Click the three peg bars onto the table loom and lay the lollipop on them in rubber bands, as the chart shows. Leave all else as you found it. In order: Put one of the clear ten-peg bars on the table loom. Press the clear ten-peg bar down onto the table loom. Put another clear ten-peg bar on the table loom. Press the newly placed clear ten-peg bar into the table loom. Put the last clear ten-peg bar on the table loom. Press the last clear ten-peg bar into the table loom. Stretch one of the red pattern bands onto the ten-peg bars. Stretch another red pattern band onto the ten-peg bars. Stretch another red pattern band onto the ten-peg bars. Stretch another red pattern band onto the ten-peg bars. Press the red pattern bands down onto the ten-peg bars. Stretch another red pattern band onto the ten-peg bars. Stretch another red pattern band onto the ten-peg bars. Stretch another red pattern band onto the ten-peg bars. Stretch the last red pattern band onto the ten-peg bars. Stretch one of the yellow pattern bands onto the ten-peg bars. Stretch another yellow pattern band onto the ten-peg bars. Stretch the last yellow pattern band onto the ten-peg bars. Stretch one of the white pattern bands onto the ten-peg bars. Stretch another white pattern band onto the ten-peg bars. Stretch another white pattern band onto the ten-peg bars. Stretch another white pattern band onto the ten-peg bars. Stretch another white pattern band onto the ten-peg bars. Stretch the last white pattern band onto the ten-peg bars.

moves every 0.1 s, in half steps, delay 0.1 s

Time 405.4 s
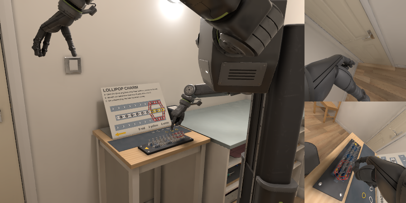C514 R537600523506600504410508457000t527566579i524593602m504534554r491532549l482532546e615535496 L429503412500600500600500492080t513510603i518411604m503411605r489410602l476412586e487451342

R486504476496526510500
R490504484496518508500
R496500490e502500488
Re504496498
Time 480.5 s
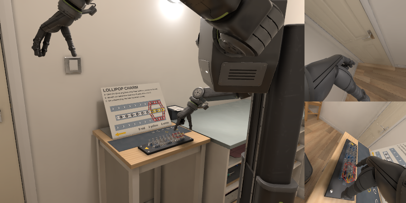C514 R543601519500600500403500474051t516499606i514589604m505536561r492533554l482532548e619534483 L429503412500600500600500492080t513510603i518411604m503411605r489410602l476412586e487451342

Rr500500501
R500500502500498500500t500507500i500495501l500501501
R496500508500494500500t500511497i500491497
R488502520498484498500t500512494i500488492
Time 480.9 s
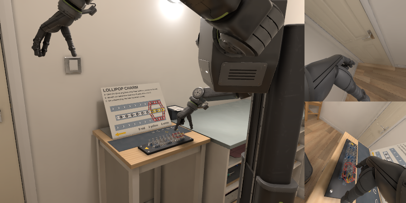C514 R543601519500600500403500474054t513493604i513584605m505536562r492533555l482532549e619534483 L429503412500600500600500492080t513510603i518411604m503411605r489410602l476412586e487451342

R479502534498472498500t500512488i500490489
R471504548498462498500t500512489i500491488
R465506559496456498500t500512492i500490493
R461506565496452498500t500511496i501489496
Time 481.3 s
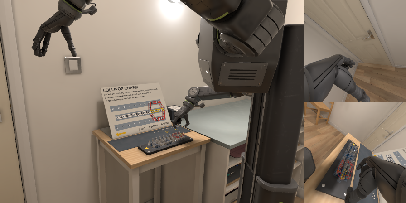C514 R540601523501600499408501462034t513508594i513572595m505536562r492533555l482533550e616535493 L429503412500600500600500492080t513510603i518411604m503411605r489410602l476412586e487451342

R459504565496450496500t501509499i501491499
R457502565498448496500t501510500i501489500e424482617
R459502563498450498500i501495500e420464621
R461506561498454498500i501495500e418456613
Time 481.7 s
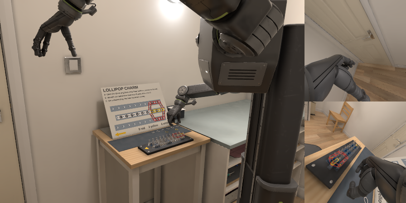C514 R532603535504600497425501434013t514521591i514557592m505536562r492533555l482533550e604536511 L429503412500600500600500492080t513510603i518411604m503411605r489410602l476412586e487451342

R465510557498460498500t501504500i501496500e413462595
R471518548498468498500t499495499i500497499e417472573
R477530540500476498500t500496500i500498500e425484553
R484534530t500501500i500499500e439494535
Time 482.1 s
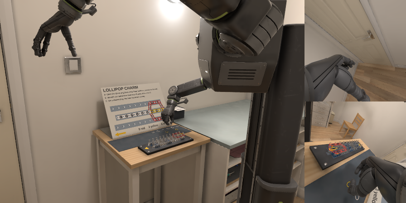C514 R526605544506600496442500419009t514523590i515553591m505536562r492533555l482533550e590530528 L429503412500600500600500492080t513510603i518411604m503411605r489410602l476412586e487451342

R490532520t501503500e454500521
R494522510t500504500e472502510
Rt500501499i500497499
Rt500503498i500495498m500500498r500501498l501500498
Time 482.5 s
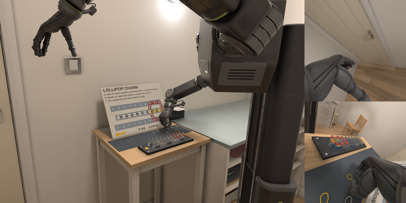C514 R524611548506600496445500417007t515525591i515553592m505536562r492533555l482533550e582529533 L429503412500600500600500492080t513510603i518411604m503411605r489410602l476412586e487451342

Rt500499500i500499500m501500500r500501500l501500500
Rt500502499i500498499
Rt500500501i500502501m500500502
Ri500502501r500500501l500500501
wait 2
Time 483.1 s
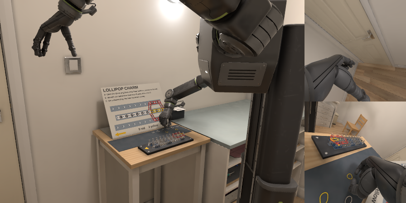C514 R524611548506600496445500417005t514526590i515552592m505536563r492534556l482533550e582529533 L429503412500600500600500492080t513510603i518411604m503411605r489410602l476412586e487451342

hold
R502508496i500499500
R502518494t500503499i500497499m500500499r500500499l500500499
R504528492500498502500t500502500i500498500r500499500l501500500
R502530492i500499499r500500499l501500500
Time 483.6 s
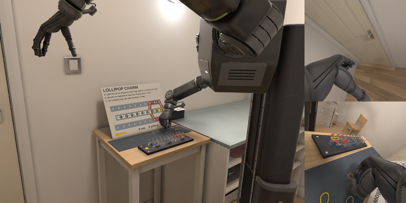C514 R524613548506600496445500417004t515527590i515551592m505536562r492534555l482533550e581530532 L429503412500600500600500492080t513510603i518411604m503411605r489410602l476412586e487451342

R502526494t500503499i500497499m500500498r500500498l500500499
R502520496500500500500t500500501i499500500m500500501r500501500l499500500
R502512498t500501499i500498499m500501500
Rt500500501i500500501m500501501r500500501l500500501
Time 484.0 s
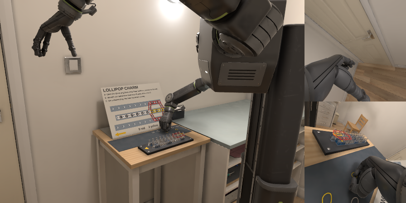C514 R524617547506600496445500416001t515529590i515549591m505536561r492534555l482533549e579533531 L429503412500600500600500492080t513510603i518411604m503411605r489410602l476412586e487451342

R502500498t500501500i500498500
Rt501503499i501496499m500500498r500500498l501500498
Rt500501500i500499500m500500501r500499500l501500500
Ri500501500r500500501
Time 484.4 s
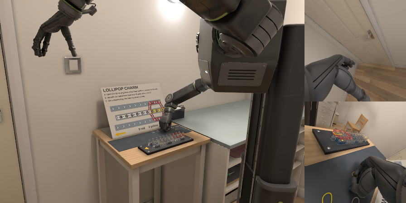C514 R524618547506600496445500416000t515531590i516547591m505537561r492534554l482533549e579533531 L429503412500600500600500492080t513510603i518411604m503411605r489410602l476412586e487451342

Rt500503501i500496501l500500501
Ri500496501
Rt500504500
Rt500504500i501497500
Rt500501499i501498499r500500499
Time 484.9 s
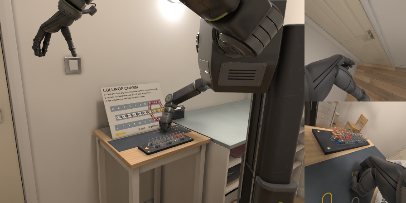C514 R524618547506600496445500416000t515534591i516544592m505537562r492534556l482533550e579533531 L429503412500600500600500492080t513510603i518411604m503411605r489410602l476412586e487451342

Rt500503497i501495497m500500497r500500497l500500498
Rt500504497
Rl501500498
Rm500500497r500500498l501500498
Rr500500498
Rm500500497r500500498l500500498
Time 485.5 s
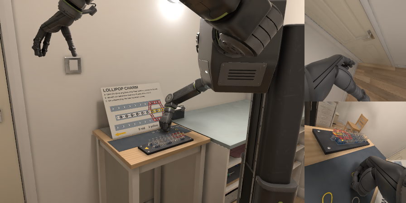C514 R524618547506600496445500416000t514535589i516542591m505537559r492534553l483533548e579533531 L429503412500600500600500492080t513510603i518411604m503411605r489410602l476412586e487451342

R502494498m500500497r500500498l500500498
R502490496r500500498
R500486494m500500498l500501499
R496484490r500501498l500501499
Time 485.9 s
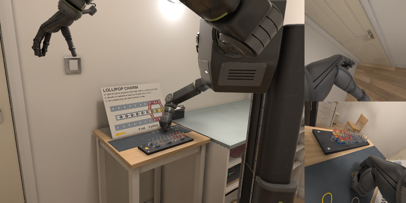C514 R524617547506600496445500416000t514535589i516542591m505537556r492534550l482533545e579533531 L429503412500600500600500492080t513510603i518411604m503411605r489410602l476412586e487451342

R494484488
R494486486l500501499
R494490486m500501499r499501499
R494494486
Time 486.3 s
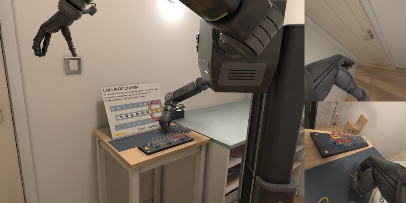C514 R523615545506600496445500416000t514535590i516542591m506537555r492535549l482534544e580532531 L429503412500600500600500492080t513510603i518411604m503411605r489410602l476412586e487451342

R496500490
R500504492
R500504496
hold
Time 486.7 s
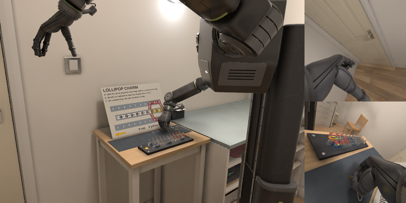C514 R522615544506600496445500416000t514535590i516542591m506538554r491535548l482535544e581532531 L429503412500600500600500492080t513510603i518411604m503411605r489410602l476412586e487451342

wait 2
Rt501503499m500499501r500500501
Rt501500500i500500499m500498503r500500502l500500502
Rt500498500i499504500m500498505r500499503l500499503
Rt500497501i499505501m500500506r500499506l501498505
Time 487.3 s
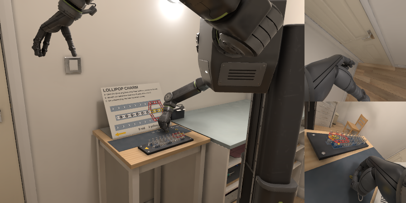C514 R522615544506600496445500416000t514535590i516543591m506537555r491535549l482535544e580532531 L429503412500600500600500492080t513510603i518411604m503411605r489410602l476412586e487451342

Rt500497501l500499504
Rm500501504r500499504l500499503
Rm500500502r500500502
hold
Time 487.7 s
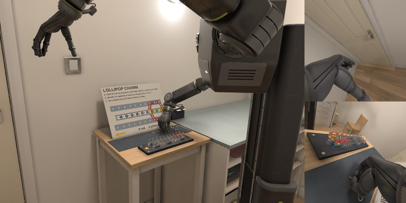C514 R522615544506600496445500416000t514532590i515548592m506537561r491534555l482533549e580532531 L429503412500600500600500492080t513510603i518411604m503411605r489410602l476412586e487451342

hold
Rt500505500i501495499
hold
Ri501495499
Rt500504500i500495499
Rt500505500
Rt500505499i501495498
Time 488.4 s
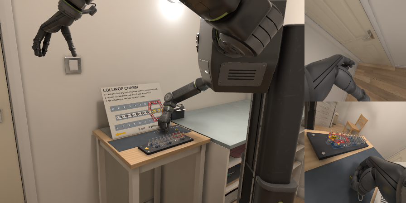C514 R522615544506600496445500416000t514535592i516544592m506536562r491534556l482532550e580532531 L429503412500600500600500492080t513510603i518411604m503411605r489410602l476412586e487451342

Rt501502498i501498498
Rt501505496i501494496m500500499r500500499
Rt502508495i502492495m500500497r500500497l501500498
hold
R502494498m500500497l501501498
R502488498m500500497r500500498l501501498
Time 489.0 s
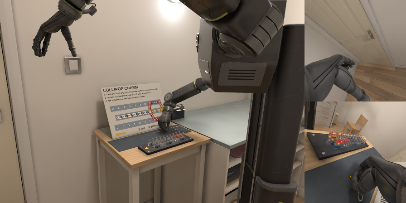C514 R522615544506600496445500416000t514536591i516543592m506536559r491534553l482533548e580532531 L429503412500600500600500492080t513510603i518411604m503411605r489410602l476412586e487451342

R502480498r500500498
R502474498m500500497r500500498l500500498
R502472498r500500498l500500498
R502472498m500500497r500500498
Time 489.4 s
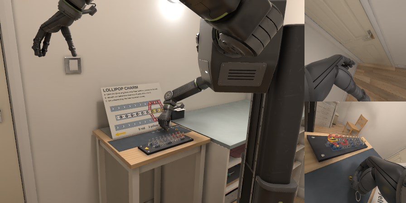C514 R522612544506600496445500416000t514536591i516543592m506537556r492534551l482533546e582531532 L429503412500600500600500492080t513510603i518411604m503411605r489410602l476412586e487451342

R502478498r500500498l500500498
R502484498m500501498r500501498l500501498
Rt501504498i501496498l500501499
Rt501503498i501497498m500500502r500501500l500501501
